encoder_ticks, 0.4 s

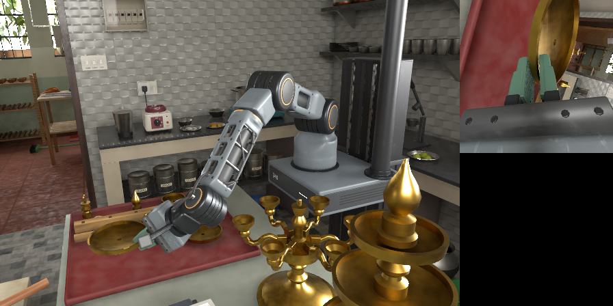R joints -32 61 71 -74 56 31, 657 200 95, 64 -54 -55, 44 -34 83, 12. Torso joints 569. Base. Camera 727 946 528, -34 -89 -31, -93 37 -3
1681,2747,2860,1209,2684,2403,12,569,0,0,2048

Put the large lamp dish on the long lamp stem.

1653,2616,2904,1262,2741,2326,0,569,0,0,2048
